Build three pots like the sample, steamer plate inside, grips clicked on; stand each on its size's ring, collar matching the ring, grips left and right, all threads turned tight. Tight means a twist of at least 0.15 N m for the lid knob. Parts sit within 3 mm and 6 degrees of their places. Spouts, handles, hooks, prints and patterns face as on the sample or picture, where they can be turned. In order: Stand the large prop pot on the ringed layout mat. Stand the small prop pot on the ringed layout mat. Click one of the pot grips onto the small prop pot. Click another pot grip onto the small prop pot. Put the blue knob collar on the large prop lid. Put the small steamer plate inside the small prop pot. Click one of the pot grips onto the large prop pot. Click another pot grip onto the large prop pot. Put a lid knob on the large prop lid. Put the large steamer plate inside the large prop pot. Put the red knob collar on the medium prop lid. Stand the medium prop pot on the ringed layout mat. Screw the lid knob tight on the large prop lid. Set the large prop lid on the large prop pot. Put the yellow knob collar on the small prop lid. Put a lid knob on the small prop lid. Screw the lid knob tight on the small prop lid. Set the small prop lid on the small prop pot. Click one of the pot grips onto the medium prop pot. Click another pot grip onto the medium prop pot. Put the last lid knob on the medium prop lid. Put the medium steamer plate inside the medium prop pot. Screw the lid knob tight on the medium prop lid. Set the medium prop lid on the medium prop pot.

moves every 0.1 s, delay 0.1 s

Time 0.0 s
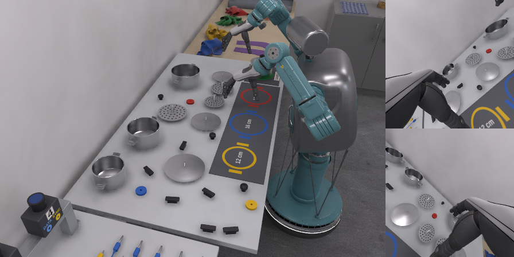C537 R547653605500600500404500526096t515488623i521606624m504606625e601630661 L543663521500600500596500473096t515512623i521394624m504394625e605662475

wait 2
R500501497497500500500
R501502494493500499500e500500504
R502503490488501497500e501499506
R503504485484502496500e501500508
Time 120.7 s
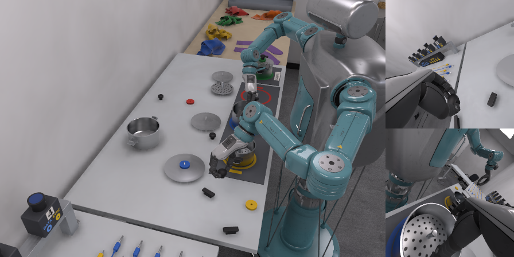C537 R563706573499600494489494401071t515488623i516603625m506544575e609640651 L521688446500600500588500547022t515472624i521436626m504435626e579641393

R490491507501506500500t500514501i499489500
R479492515501509500500t500512498i500493498
R468496522501512500500t500510492i500493489
R460503528500516500500t500511486i501490484
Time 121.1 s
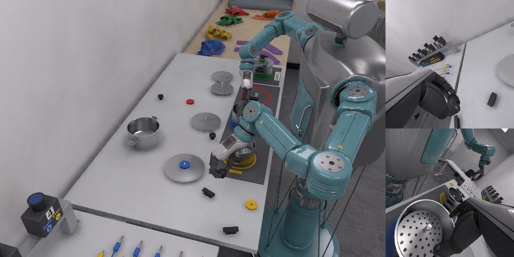C537 R556703578498600495479495402047t515504623i515589625m506544574e610639652 L521688446500600500588500547022t515472624i521436626m504435626e579641393

R457508530501518499500t501509492i500495496
R456511531501518499500t500506498i501495500m500500498e487502497
R455513531501518500500t500501495i500499495m500499500
R455515531501518500500t499503496i500497497m500500499
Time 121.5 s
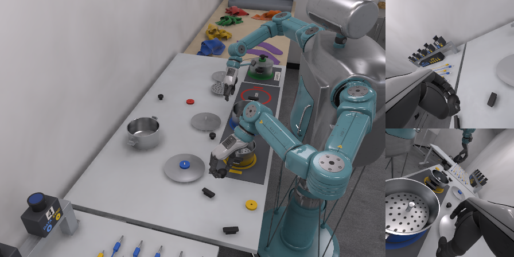C537 R538706590499600496455496411031t516515614i516579616m506544573e607640651 L521688446500600500588500547022t515472624i521436626m504435626e579641393

R457517531501518500500t500507496i500495499m500500497
R457517531501518500500t500498501i500501500m500500501
R457517531501518500500t500501501i500498498m501500500
R456518530501519500500t500505500i501495497m500500497
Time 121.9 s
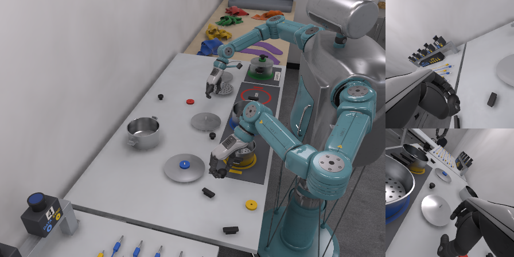C537 R520713604499600497433497426028t516517611i516577612m506543573e599643648 L521688446500600500588500547022t515472624i521436626m504435626e579641393

R457519530502519500500t500497500i500503500m500500501
R457519530502518500500t500500499i500501500m500500501
R459518528501517500500t500495497i499505498m500500503e472511483
R464517525501515500500t500500499i500499499m500500501e473510482
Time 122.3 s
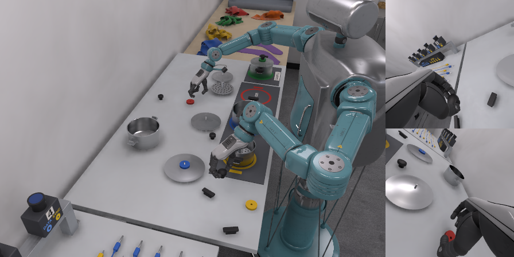C537 R502721616499600499416499446027t515518610i516576611m506543573e589648643 L521688446500600500588500547022t515472624i521436626m504435626e579641393

R472513519501512500500t501505499i501495498m500500497
R482509512501508500500t500498499i500502499m500500501
R491506506501504500500
R496502503m500500502
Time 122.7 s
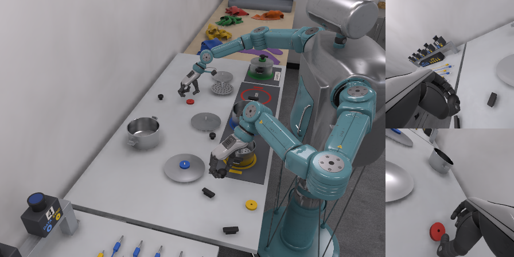C537 R492725624500600500409500459027t516518608i516576609m506543573e580652636 L521688446500600500588500547022t515472624i521436626m504435626e579641393

Rt500498500
R500500500
hold
R502503499
R505507497
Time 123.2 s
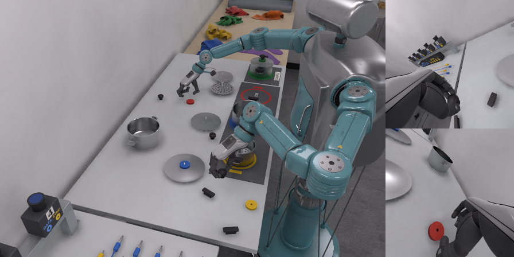C537 R491726624500600500409500459032t516515608i516579609m506543574e579653636 L521688446500600500588500547022t515472624i521436626m504435626e579641393

R506512496500501500500
R505518497
R504520498
R502518499
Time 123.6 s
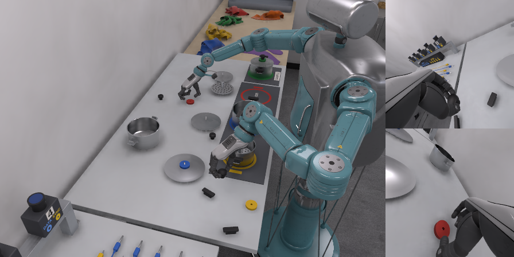C537 R493731623500600500408500460032t516515608i516579609m506543574e580655636 L521688446500600500588500547022t515472624i521436626m504435626e579641393

R500511499
R500505499
hold
Ri500500501
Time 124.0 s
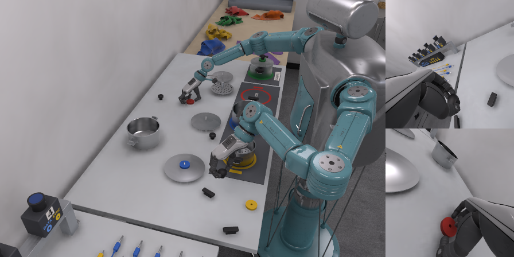C537 R493735622500600500408500460032t516515608i516579608m506543574e579657634 L521688446500600500588500547022t515472624i521436626m504435626e579641393

Rt500500501
Rt501505499i501495499
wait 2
Rt501504499i501495500
Ri500495500
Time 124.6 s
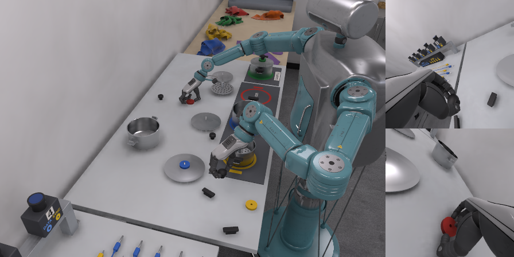C537 R493736622500600500408500460025t516519607i517575607m506543574e579657634 L521688446500600500588500547022t515472624i521436626m504435626e579641393

Rt500503500i500495500
Rt499499500i500499500
Rt499501499i500498499m500500497
Rt500501499
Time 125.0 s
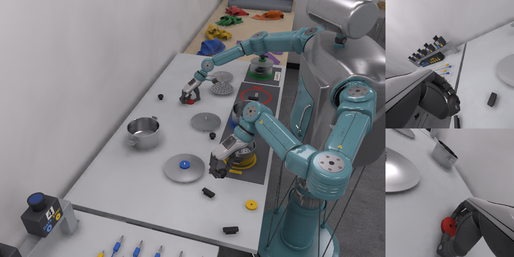C537 R493736622500600500408500460022t516520607i517571607m506543574e579657634 L521688446500600500588500547022t515472624i521436626m504435626e579641393

Rt501503500m500500497
Ri501497500m500500497
Ri500497500m500500497
Rm500500497
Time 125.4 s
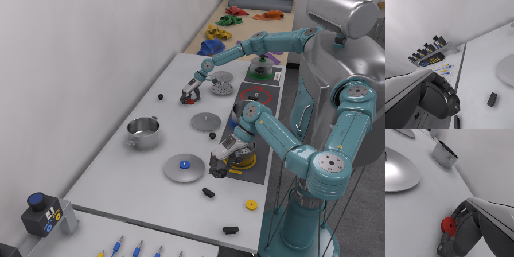C537 R494736622500600500408500460021t517521606i517571607m506544570e579657634 L521688446500600500588500547022t515472624i521436626m504435626e579641393

R500497500m500500497
R499491500
R501484496500503500500
R505479487500508500500
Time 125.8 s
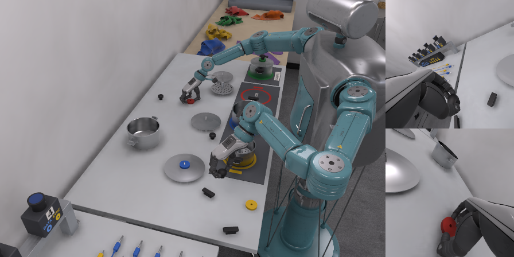C537 R493734622500600500408500460021t517521607i517571608m506544567e580657635 L521688446500600500588500547022t515472624i521436626m504435626e579641393

R510480478499512500500
R513485471499514500500
R514490467499515500500e510500506
R515491463500517500500e508509502
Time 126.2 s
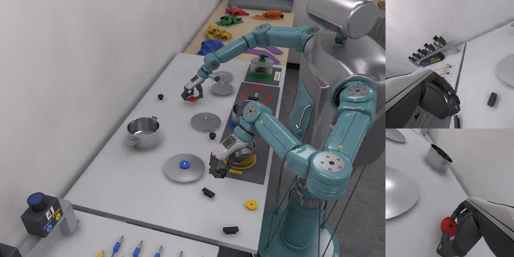C537 R497727614500600500403500474021t517521607i517571608m506544566e583649640 L521688446500600500588500547022t515472624i521436626m504435626e579641393

R517491460500519500500
R517491457500520500500
R517492456500520500500
R517494458500520500500
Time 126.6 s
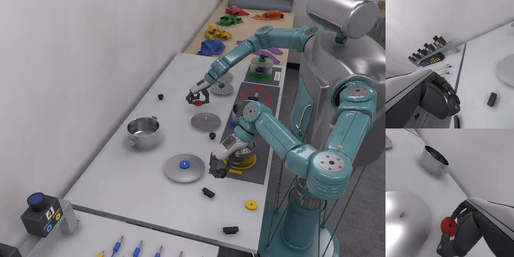C537 R504723598500600500400500500021t517521607i517571608m506544566e585653639 L521688446500600500588500547022t515472624i521436626m504435626e579641393

R516495462500518500500
R512497472500513500500
R508498482500508500500
R504499491500504500500
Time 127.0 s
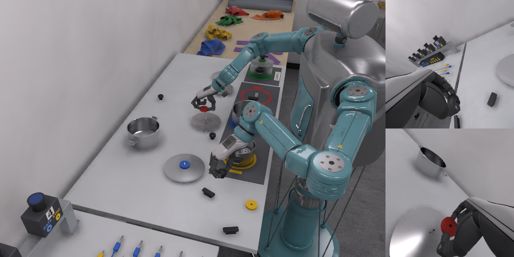C537 R511721582500600500403500524021t517521607i517571608m506544566e580659633 L521688446500600500588500547022t515472624i521436626m504435626e579641393

hold
hold
hold
R501503498
R502506495e497501497
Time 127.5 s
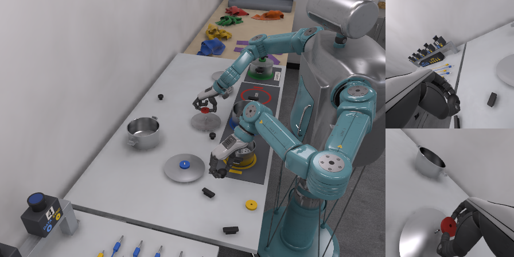C537 R512720580500600500404500528021t517521607i517571608m506544566e578660632 L521688446500600500588500547022t515472624i521436626m504435626e579641393

R503508494e496502496
R503508494
R502509497
R501510499
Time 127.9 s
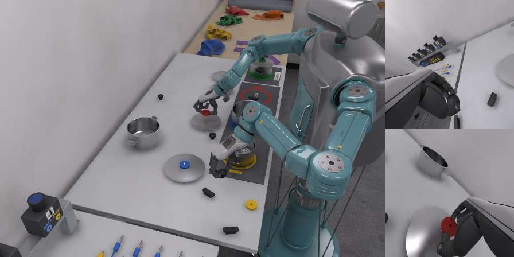C537 R513723577500600500404500528021t517521607i517571608m506544566e577661631 L521688446500600500588500547022t515472624i521436626m504435626e579641393

R500512500
R500513500
R500513500t499502499m500501500
R500512500
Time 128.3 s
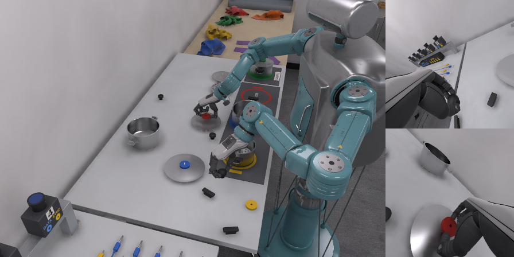C537 R513728577500600500404500528021t517521607i517571608m506544566e578663630 L521688446500600500588500547022t515472624i521436626m504435626e579641393

R501508500 Lt500487497i499510497
hold
R500501500
hold
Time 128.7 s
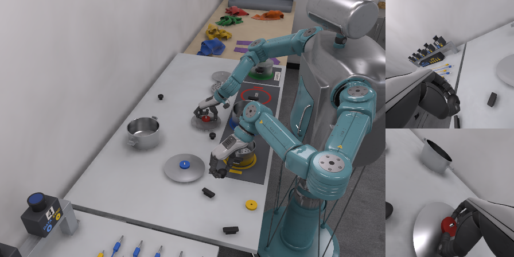C537 R513731577499600500404499528021t516521607i517571607m506544566e578665629 L521688446500600500588500547022t515472624i521436626m504435626e579641393

hold
Rt500501500i500499500
Rt500499500i500501500
Rt500498500i500502500
Rt500497500i500502500
Rt498497500i499503500
Rt499496501i499505501
Rt499496501
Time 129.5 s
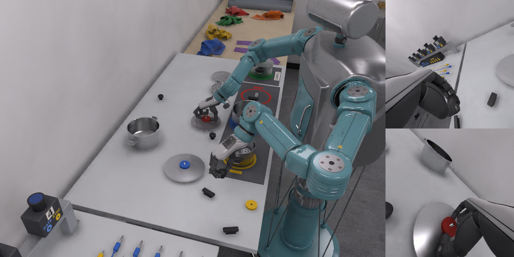C537 R513731577499600500404500528025t516519606i517573607m506544566e578665629 L521688446500600500588500547022t514472624i521436626m504435626e579641393

Ri499503500
Rt500497500i500500499
hold
R500501500500501500500t501498500
